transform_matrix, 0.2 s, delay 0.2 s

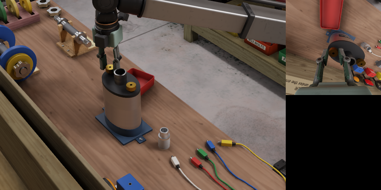R 898 -487 197, 0 0 -100, -47 88 0, 31. Camera 1491 504 1011, -45 -63 -63, -80 60 -2
matrix: -0.883 -0.469 0.001 0.898 -0.469 0.883 -0.004 -0.487 0.001 -0.004 -1.000 0.197; gripper: 0.031

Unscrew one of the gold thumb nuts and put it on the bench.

matrix: -0.817 0.577 -0.003 0.898 0.577 0.817 -0.003 -0.487 0.001 -0.004 -1.000 0.197
